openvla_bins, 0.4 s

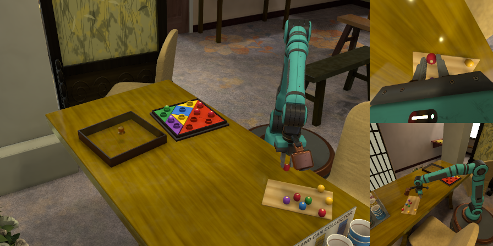R 406 163 1591, 1 86 51, 100 -2 2, 25. Base. Camera 1041, 0 -86 -51

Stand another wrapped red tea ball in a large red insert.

80 97 179 128 128 128 53 128 128 128
